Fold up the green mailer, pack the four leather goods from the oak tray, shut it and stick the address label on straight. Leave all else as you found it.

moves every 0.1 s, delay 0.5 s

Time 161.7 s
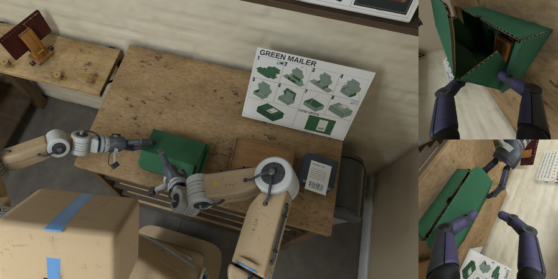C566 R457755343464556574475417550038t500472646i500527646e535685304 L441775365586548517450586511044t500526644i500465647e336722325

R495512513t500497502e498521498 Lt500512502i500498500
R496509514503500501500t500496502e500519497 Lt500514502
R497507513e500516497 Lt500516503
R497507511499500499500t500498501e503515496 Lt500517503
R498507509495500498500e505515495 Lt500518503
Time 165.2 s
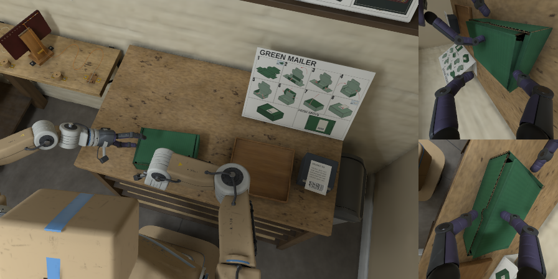C566 R453781346490589545479454586039t500473646i500529647e512705306 L432768368581557514443582499073t500555646i500465647e331714326

L500496502494498505500
Ri500496500 Lt500499500
hold
hold
Ri500497500
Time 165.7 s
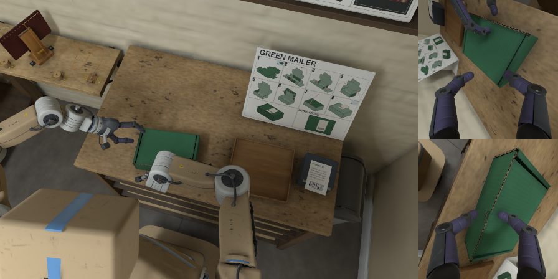C566 R453784346489589545479454586037t500473646i500526646e512707305 L430765372566575504429565472055t500537646i500465647e340707336

hold
L502498500
hold
Ri500497501
Ri500498501
hold
R501499498t500497501i500501501
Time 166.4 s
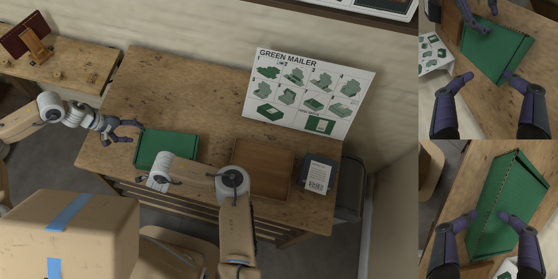C566 R453784346489589545479454586037t500473646i500526646e512707305 L430765372566575504428564472054t500536646i500465647e341706336

R504489497
R509477495i500502500
R523475491503501500500t500499500i500502500
R537481488507503501500
R553488486510504502500e550489494 L501498498
R562492485511505502500e556489488
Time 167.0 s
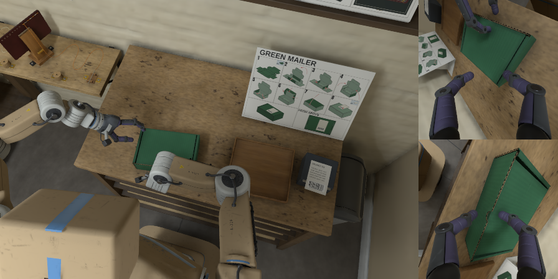C566 R454782346489589545479454586040t500470646i500527647e513706306 L430765372566575504429564472054t500536646i500465647e341706337

R566493483511505501500e561496480
R564494483511505501500e564507468
R555495485510504502500
R546496488509504502500
R540496489508503501500
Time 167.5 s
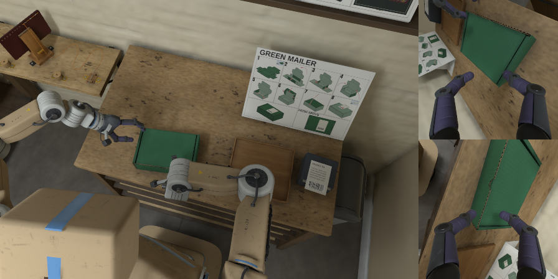C566 R478774339490581558486441580043t500470646i500529647e533701303 L431765372566575504428564472054t500536646i500465647e341706336

R537496489507503501500e550516431
R536495490507503501500e540522425
R536495492508502501500e526520431
R538495493509502501500e518512440
R548497492511503501500e515501443
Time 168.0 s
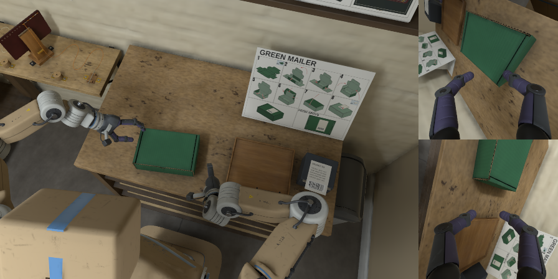C566 R501772334493572569492430571043t500469646i500529647e563705281 L431765372566575504428564472054t500536646i500465647e341706336

R558499488513504502500e513490445
R566502485514505502500
R568503484514505501500
R567507484514505501500
R566508484514505502500
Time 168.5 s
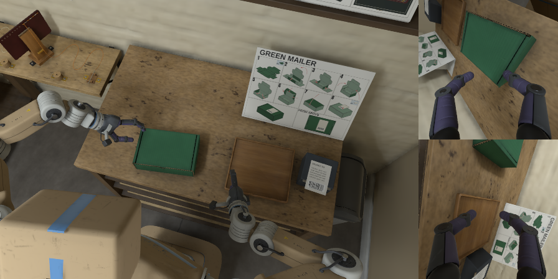C566 R525771328496562579497421562043t500469646i500529647e577712248 L431765372566575504428564472054t500536646i500465647e341706336

R565510484513505502500
R564510484512505502500
R564510484512505501500
R560509485512505501500
R539506489508504501500
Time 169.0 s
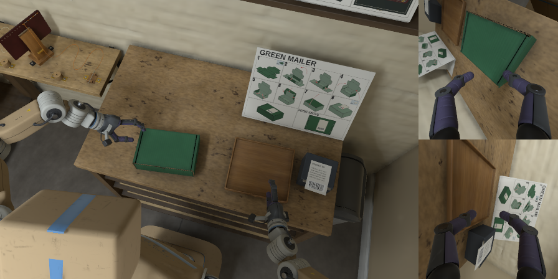C566 R556774321501544590504410544043t500469646i500529647e580704227 L431765372566575504428564472054t500536646i500465647e341706337

R513501495
hold
R498498501
R499499501t500506500i500494500
R501501507e500505510
